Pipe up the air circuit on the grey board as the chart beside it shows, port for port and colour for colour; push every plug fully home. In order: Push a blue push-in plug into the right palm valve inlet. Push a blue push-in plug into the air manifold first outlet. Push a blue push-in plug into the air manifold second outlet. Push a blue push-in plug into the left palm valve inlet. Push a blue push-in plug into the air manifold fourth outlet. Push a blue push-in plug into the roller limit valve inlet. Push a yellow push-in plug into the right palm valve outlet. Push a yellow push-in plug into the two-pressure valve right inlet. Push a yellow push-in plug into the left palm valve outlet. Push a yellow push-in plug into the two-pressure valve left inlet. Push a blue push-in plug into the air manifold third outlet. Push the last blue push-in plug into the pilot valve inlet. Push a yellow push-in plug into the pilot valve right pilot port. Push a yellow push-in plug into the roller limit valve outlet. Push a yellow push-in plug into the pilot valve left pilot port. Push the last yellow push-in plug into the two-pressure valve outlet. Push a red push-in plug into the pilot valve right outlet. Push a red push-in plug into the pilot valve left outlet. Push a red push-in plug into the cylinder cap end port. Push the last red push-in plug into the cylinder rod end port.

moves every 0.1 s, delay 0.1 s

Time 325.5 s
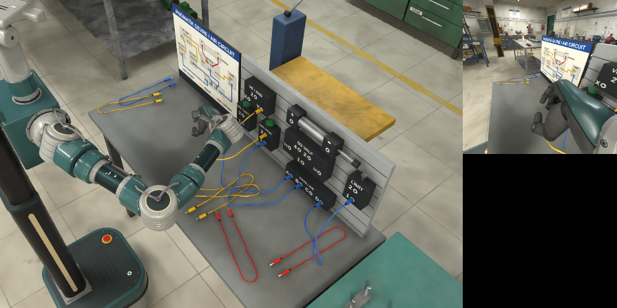C548 R465751517442580512499484599011t517529606i517565608m506544574r490540566l479539560e453727420

R476504506493457485500
R476505507496458487500
R478506508499459490500
R479506509500461494500e508499541
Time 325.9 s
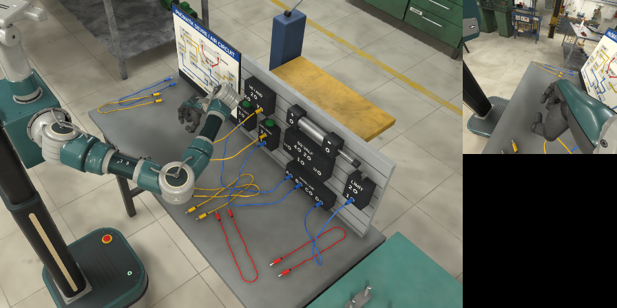C548 R457754519469590470434502575011t517529606i517565608m506544574r490540566l479539560e462728445

R479507509500463497500e507491538
R479507509500464499500e506483535
R479507508500464500500e504480533
R480507508500465501500e502477533
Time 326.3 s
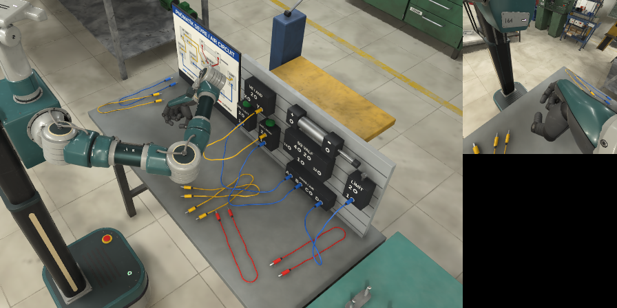C548 R451757522490591461407505537011t517529606i517565608m506544574r490540566l479539560e464725457

R480507508500465501500e501474534
R480508508500465500500e499473535
R480507507500465500500
R480506507500465500500
